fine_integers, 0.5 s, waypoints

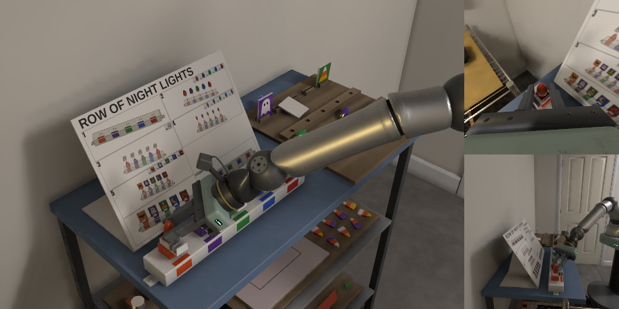R 834 347 960, 75 36 -56, 43 -90 0, 30. Base. Camera 493 1015 1703, 24 -76 -61, -95 -30 0
83442,34686,95990,-25383,-5777,-13554,2956,0,0,0

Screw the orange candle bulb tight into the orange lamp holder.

83673,34637,96110,-21251,-11736,-11402,2956,9,-4,-1
